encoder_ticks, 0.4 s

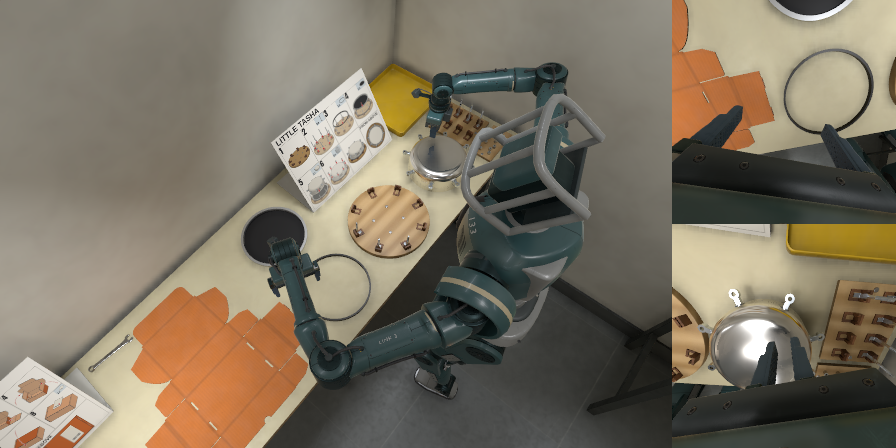R joints 68 77 -78 105 83 -82 19, 405 -405 129, 0 0 -100, 16 -99 0, 20. L joints 89 57 -95 95 89 -85 3, 481 308 165, -1 1 -100, -58 -82 0, 110. Torso joints 474. Base. Camera 68 611 1381, 30 -38 -88, -84 -53 -6
2825,2924,1159,3240,2995,1110,2261,20,3058,2693,970,3131,3058,1082,2085,110,474,0,0,2048

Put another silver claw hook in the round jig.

2853,2914,1144,2984,3033,1123,2499,20,3057,2692,969,3130,3057,1083,2085,110,475,0,0,2048
